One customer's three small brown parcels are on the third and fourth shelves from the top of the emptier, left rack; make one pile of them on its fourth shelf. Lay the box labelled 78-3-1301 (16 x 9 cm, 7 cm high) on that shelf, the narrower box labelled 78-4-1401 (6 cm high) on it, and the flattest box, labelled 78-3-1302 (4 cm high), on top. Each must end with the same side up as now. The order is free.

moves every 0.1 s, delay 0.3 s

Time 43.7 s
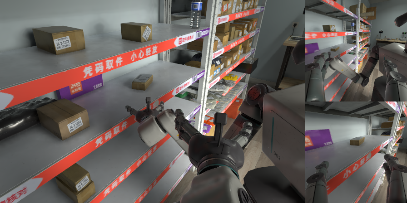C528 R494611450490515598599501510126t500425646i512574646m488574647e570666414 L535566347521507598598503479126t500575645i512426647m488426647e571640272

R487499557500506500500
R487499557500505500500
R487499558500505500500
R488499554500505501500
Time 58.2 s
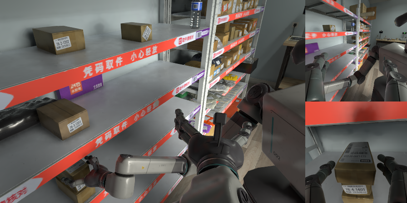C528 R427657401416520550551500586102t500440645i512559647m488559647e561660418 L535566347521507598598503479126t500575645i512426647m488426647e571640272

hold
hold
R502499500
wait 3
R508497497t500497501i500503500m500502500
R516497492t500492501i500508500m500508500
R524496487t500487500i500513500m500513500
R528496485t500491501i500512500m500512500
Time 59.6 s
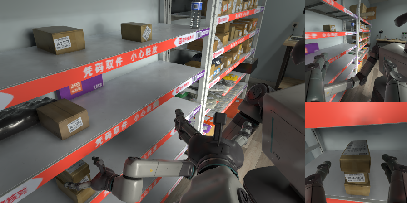C528 R436656396415520550551500586126t500428646i512572647m488572647e567664416 L535566347521507598598503479126t500575645i512426647m488426647e571640272

R538498474e515507496
R533498477500500500500e506505504
R524498483e502502504
R515500491
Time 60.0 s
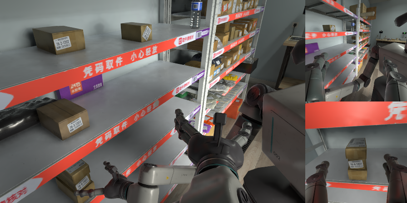C528 R449656387415520549551500586126t500425646i512574647m488574647e575668412 L535566347521507598598503479126t500575645i512426647m488426647e571640272

R508499496
hold
hold
hold
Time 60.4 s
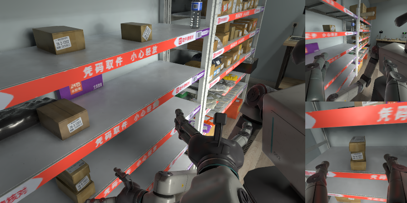C528 R459656380415520549550500586126t500425646i512574647m488574647e578670413 L535566347521507598598503479126t500575645i512426647m488426647e571640272

hold
hold
hold
hold
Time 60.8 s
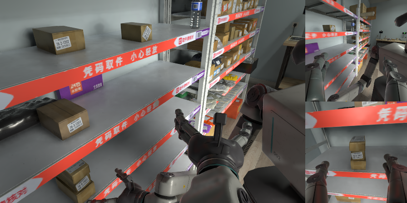C528 R460656379415520549551500586126t500425646i512574647m488574647e578670413 L535566347521507598598503479126t500575645i512426647m488426647e571640272

hold
hold
hold
hold
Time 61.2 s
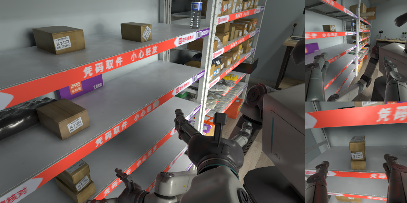C528 R460656379415520549551500586126t500425646i512574647m488574647e578670413 L535566347521507598598503479126t500575645i512426647m488426647e571640272

done
